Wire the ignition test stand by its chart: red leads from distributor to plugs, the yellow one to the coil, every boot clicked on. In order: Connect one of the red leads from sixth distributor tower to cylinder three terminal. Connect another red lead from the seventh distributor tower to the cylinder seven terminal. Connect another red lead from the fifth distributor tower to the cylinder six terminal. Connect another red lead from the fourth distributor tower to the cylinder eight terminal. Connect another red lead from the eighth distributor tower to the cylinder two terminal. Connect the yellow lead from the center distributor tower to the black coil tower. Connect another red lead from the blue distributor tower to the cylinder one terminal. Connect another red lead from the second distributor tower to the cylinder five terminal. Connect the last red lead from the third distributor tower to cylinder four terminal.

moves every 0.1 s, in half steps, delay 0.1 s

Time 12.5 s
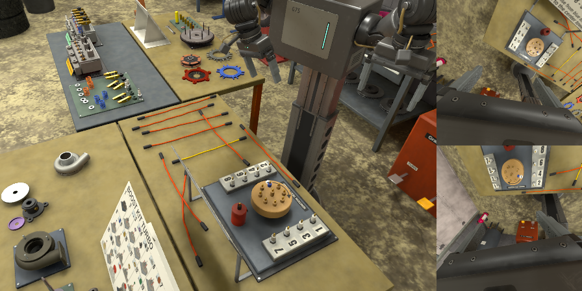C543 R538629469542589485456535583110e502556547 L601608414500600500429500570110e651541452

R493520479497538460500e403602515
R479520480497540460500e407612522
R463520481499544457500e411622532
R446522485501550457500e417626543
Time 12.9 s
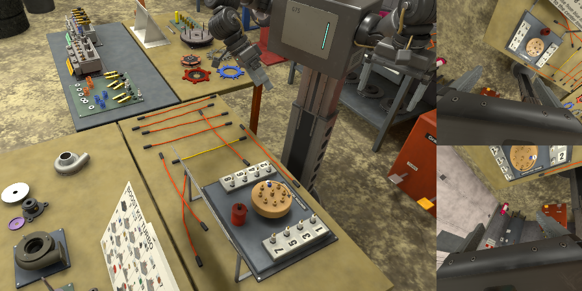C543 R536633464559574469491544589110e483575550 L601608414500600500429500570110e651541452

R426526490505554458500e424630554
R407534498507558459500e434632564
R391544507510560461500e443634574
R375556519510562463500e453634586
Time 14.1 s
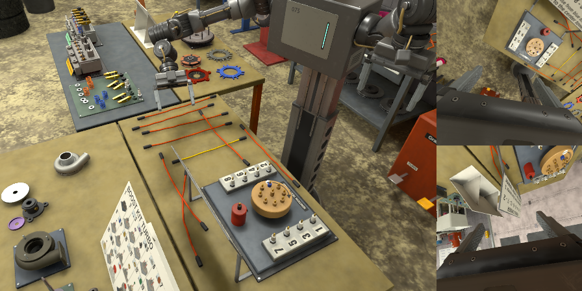C543 R461673493518559421598496519110e460644603 L601608414500600500429500570110e651541452

R382578655525558494500e524526609
R392568661526556496500e525514603
R404554660527554500500e525504595
R415542656525548503500e525496587
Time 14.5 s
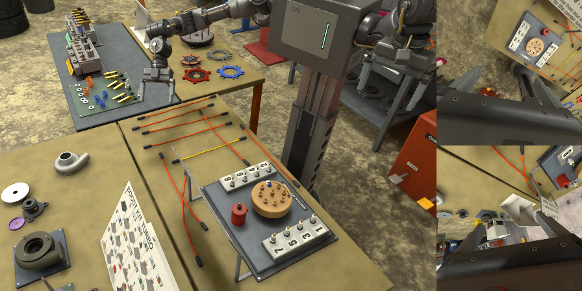C543 R438689525490572431597492477110e465650626 L601608414500600500429500570110e651541452

R426530649524544507500e523488579
R435520643522540507500e521482569
R446508628520534508500e519480559
R454500617518530508500e517478550
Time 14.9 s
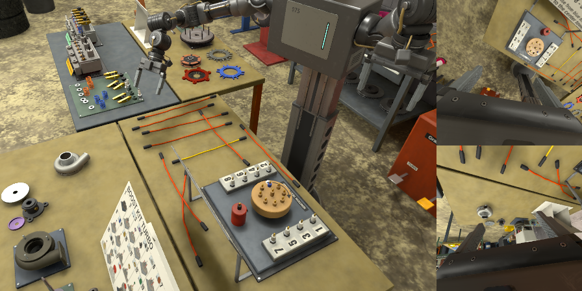C543 R423694555469581450586501449110e470648643 L601608414500600500429500570110e651541453

R461496601516526509500e515482542
R468492587516522509500e512480534
R475490571514518507500e508480527
R481490555510514506500e507484521
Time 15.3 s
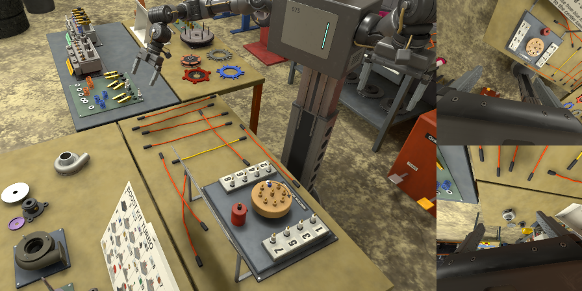C543 R415693575457583465575513435110e473643652 L601608414500600500429500570110e651541452

R487492542507510505500e505488515
R491494526505506503500
R495496513502504502500
hold
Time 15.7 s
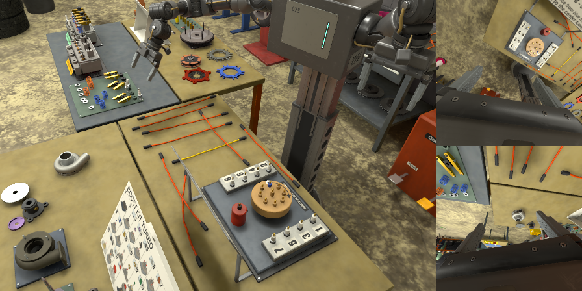C543 R413692583452583472571518431110e474640655 L601608414500600500429500570110e651541452

hold
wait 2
R498512502
R495526505498504502500
R492546508495506503500
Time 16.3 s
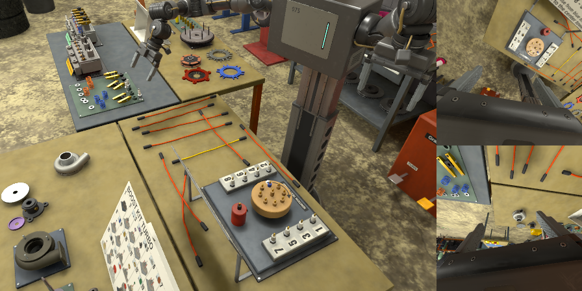C543 R412692583452583472570518431110e475640656 L601608414500600500429500570110e651541452

R488560511492508502500
R485572514490510502500
R481578514489510505460
R483578516489510505460
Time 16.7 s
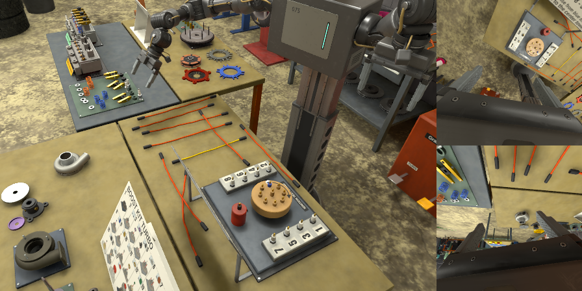C543 R410704585449581471566515427110e478645658 L601608414500600500429500570110e651541452

R483574516491510504460
R485576514490510502500e528554496
R485578514488510503460
R485578514489510505500
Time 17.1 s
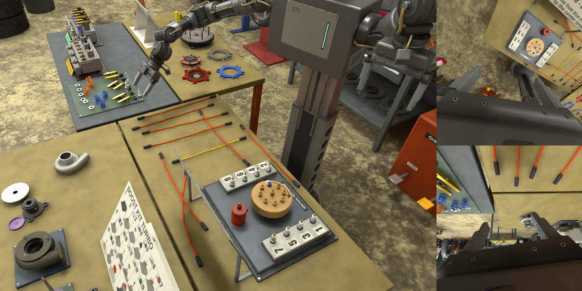C543 R406719588446578469561511421082e483654658 L601608414500600500429500570110e651541452

R485576516491508504500
R483576516491508504500
R483578514488510503500
R484576512488510503500
